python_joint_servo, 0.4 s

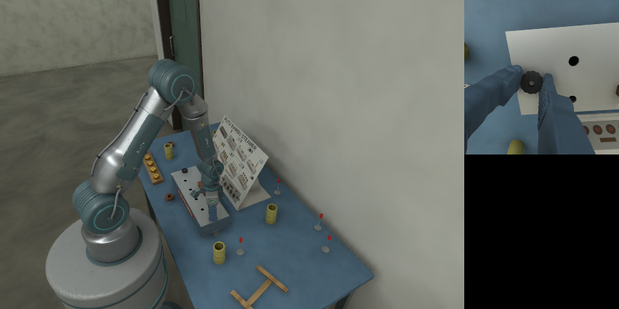R joints -12 37 131 1 12 33, 414 85 89, 0 0 -100, 36 93 0, 27. Torso joints 271. Base. Camera 87 -681 1009, 38 70 -60, 88 -47 1
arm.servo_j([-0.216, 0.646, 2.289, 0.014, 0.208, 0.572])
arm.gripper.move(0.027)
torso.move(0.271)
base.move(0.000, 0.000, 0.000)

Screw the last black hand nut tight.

arm.servo_j([-0.191, 0.650, 2.276, 0.002, 0.211, 1.460])
arm.gripper.move(0.000)
